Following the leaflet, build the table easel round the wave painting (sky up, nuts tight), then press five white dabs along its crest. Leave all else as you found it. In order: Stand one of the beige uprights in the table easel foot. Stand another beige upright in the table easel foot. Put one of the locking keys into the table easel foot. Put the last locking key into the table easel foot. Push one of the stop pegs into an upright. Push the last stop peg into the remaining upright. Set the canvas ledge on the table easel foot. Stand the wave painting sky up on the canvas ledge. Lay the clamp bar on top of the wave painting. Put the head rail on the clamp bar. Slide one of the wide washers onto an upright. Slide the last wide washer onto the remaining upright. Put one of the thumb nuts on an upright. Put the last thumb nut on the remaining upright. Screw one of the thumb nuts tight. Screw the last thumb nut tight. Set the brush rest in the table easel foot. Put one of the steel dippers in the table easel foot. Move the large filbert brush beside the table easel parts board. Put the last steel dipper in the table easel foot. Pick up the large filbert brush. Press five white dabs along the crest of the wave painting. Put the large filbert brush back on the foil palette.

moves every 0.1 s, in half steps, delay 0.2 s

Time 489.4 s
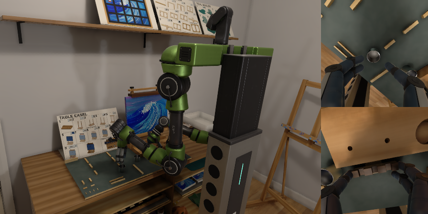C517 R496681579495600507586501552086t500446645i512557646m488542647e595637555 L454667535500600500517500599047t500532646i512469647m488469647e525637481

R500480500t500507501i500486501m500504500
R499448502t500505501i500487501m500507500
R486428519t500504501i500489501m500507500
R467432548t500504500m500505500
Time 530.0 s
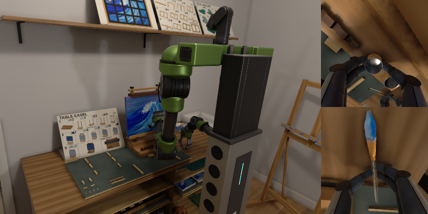C517 R556687617494600493577500437005t500488645i512510646m488510646e615636535 L508674607500600500519500598032t500524645i512476646m488475646e515635506

hold
hold
R498464503
R498434513500500503500 Lt500493498i500506499m500506499
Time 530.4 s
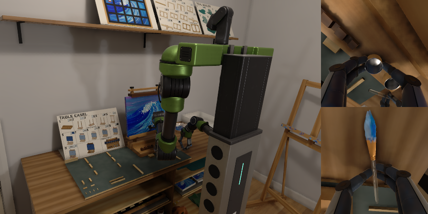C517 R556687617494600493577500437005t500488645i512510646m488510646e615636535 L508674607500600500519500598032t500525645i512476646m488476646e515635505

R493420547504506515500 Lt500498500i500502500m500502500
R489436582507510528500 Lt500501500i500499500m500499500
R484454615508514536500 Lt500502500i500498500m500498500
R482466636509514534500 L501496498t500503500i500496500m500496500
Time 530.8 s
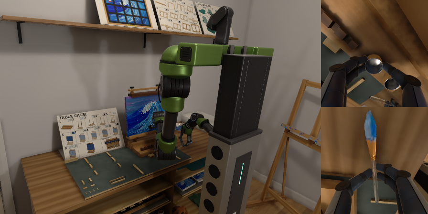C517 R555678621490599494576504435005t500488645i512510646m488510646e612636538 L508674607500600500519500598033t500526645i512476646m488475646e515635505

R482472646509514534500 L501476498t500504500i500495500m500495500
R482476649509514532500 L499452494500498500500t500504500
R484476650509514532500 L491438481501494498500t500504500i500496500m500497500
R482474649510514530500 L480438460503488500500t500503500i500497500m500498500
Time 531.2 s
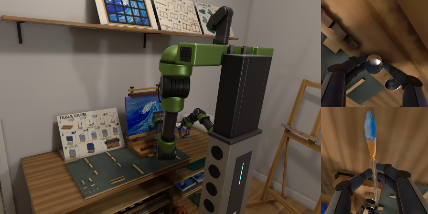C517 R551672647468595501567524430005t500488645i512510646m488510646e606637552 L508672607500600500519500598042t500530645i512471646m488471646e515635506

R482474649510514530500 L463460425504482498500m500498500
R480476647510514530500 L449482397503478500500t500502500i500498500
R479478646509514532500 L441500374501476498500
R479480646507516530500 L438510369500474500500m500499500
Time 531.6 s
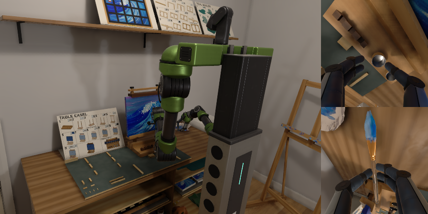C517 R548668669454588507558536427005t500488645i512510646m488510646e602635571 L504664600501600502512498599047t500532645i512469646m488469646e515637498

R478482648506516529500 L438514365498472499500
R478484648505518531500 L440518366497470500500
R475486648502522531500 L443518366497470500500
R477492642499524532500 L443520366496468502500
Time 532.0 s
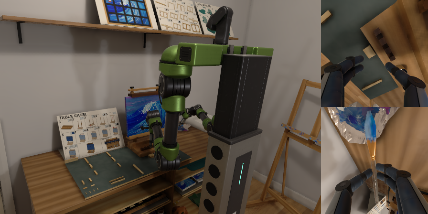C517 R543665698438577515542549424005t500488645i512510646m488510646e600629590 L493666576501600503494498600049t500534645i512468646m488468646e520637479

R480502617496524529500 L446520365496466502500
R483516587494524528500 L449518370495468504500
R487536548496518519500 L465512407496476502500
R489548519 L481506449
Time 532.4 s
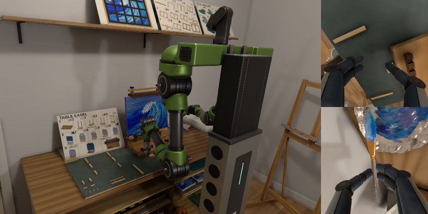C517 R540664718429567521525553419005t500488645i512510646m488510646e597617609 L485669556501600501478499598049t500534645i512468646m488468646e530634464

R490548500
R490536493
R485522486 L498502499499500502500
R480508483
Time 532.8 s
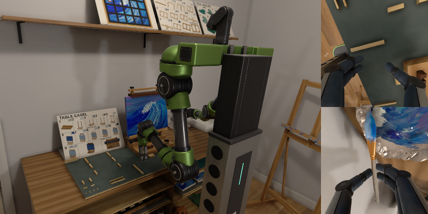C517 R538671722426562525517553417005t500488645i512510646m488510646e595612615 L481670547500600500470500596049t500534645i512468646m488468646e534633461

R475502477
R477496478
R488488486
R501480498
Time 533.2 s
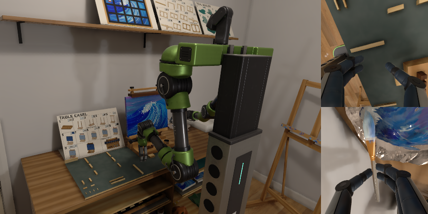C517 R535673719426563525517553417005t500488645i512510646m488510646e594614612 L481670547500600500470500596049t500534645i512468646m488468646e534633461

R518482513
R532492521
R525504516
R512514507
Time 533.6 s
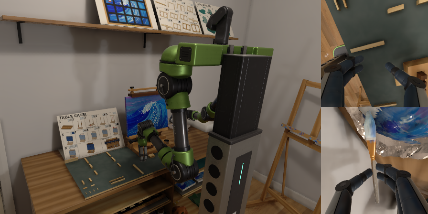C517 R536671720426563525517553417005t500488645i512510646m488510646e595614612 L481670547500600500470500596049t500534645i512468646m488468646e534633461

R492514491
R482506484
R477500478
R477498478
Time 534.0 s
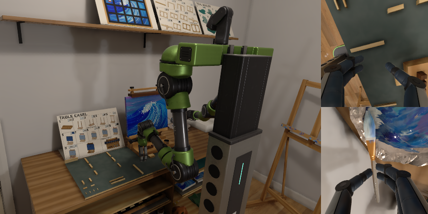C517 R537673721426563525517553417005t500488645i512510646m488510646e595612614 L481670548500600500470500596049t500534645i512468646m488468646e534633461

R482496484
hold
hold
R500498497
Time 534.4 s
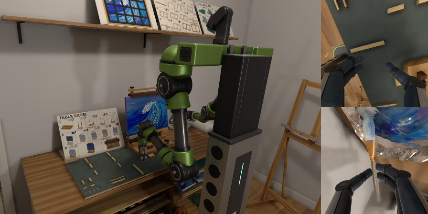C517 R534673718426563525517553417005t500488645i512510646m488510646e594615611 L481670547500600500470500596049t500534645i512468646m488468646e534633461

hold
hold
R498468496
R498440493
R496412485503494502500
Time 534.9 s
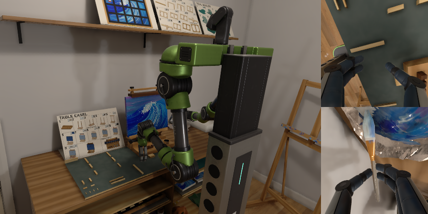C517 R533673718426563525517553417005t500488645i512510646m488510646e594615611 L481670548500600500470500596049t500534645i512468646m488468646e534633461

R499402472505484504500
R501400441511470508500
R507404410514458511500
R510412383518450513500
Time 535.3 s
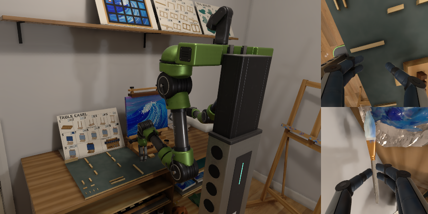C517 R533658714424561521522556420005t500488645i512510646m488510646e596620604 L481670547500600500470500596049t500534645i512468646m488468646e534633461

R513416368518448513500
R514422361518450513500
R515424359516452512500
R513426358517452510500
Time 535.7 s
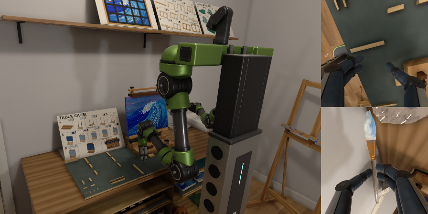C517 R534644694416554505538565434005t500488645i512510646m488510646e600627594 L481670548500600500470500596049t500534645i512468646m488468646e534633461

R513428358517452510500
R513428358517452510500
R515428359517452510500
R515428359517452510500
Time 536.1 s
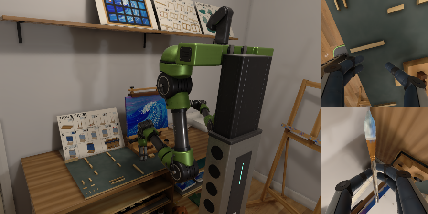C517 R536632670414550488550573453005t500488645i512510646m488510646e602632584 L481670548500600500470500596049t500534645i512468646m488468646e534633461

R513428358514452511500
R509428357516452512500
R503426358517450510500
R486426360519444511500
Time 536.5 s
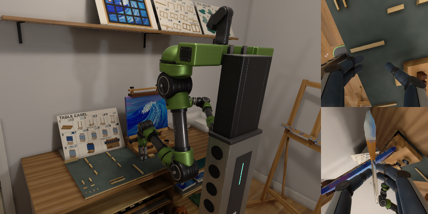C517 R538621650417548473555578471005t500488645i512510646m488510646e603634577 L481670547500600500470500596049t500534645i512468646m488468646e534633461

R467424366522440511500
R442426377522436514500
R425430392522436514500
R438448426516452512500
